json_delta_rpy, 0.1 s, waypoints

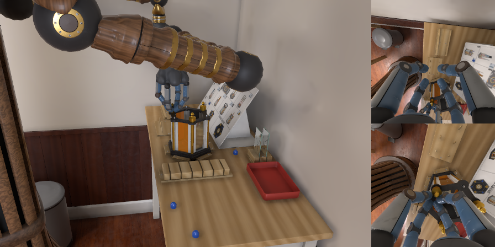R 558 71 188, 0 -1 -100, 59 -81 0, 13, tips 0 -17 178, 13 12 174, -3 16 177, -15 0 177. L 678 346 300, 0 -1 -100, 92 40 0, 39, tips 0 29 179, 29 0 179, 0 -29 179, -29 0 178. Camera -123 -893 694, 55 71 -44, 80 -60 3

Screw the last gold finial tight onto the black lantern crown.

{"right": {"position": {"x": -3.2, "y": 3.2, "z": 17.7}, "rotation": {"roll": 0.2, "pitch": -0.2, "yaw": 1.0}, "grip": 0.06, "thumb": {"thumb_x": 0.0, "thumb_y": 0.3, "thumb_z": -0.2}, "index": {"index_x": 2.9, "index_y": -11.8, "index_z": 2.5}, "middle": {"middle_x": 2.6, "middle_y": 0.2, "middle_z": -0.1}, "ring": {"ring_x": 0.4, "ring_y": -0.2, "ring_z": -0.3}}, "left": {"position": {"x": -0.6, "y": 0.3, "z": 0.4}, "thumb": {"thumb_x": 0.0, "thumb_y": 0.2, "thumb_z": -0.5}, "index": {"index_x": 0.3, "index_y": -0.1, "index_z": -0.5}, "middle": {"middle_x": -0.6, "middle_y": 0.3, "middle_z": -0.4}, "ring": {"ring_x": -0.7, "ring_y": -0.1, "ring_z": -0.2}}}
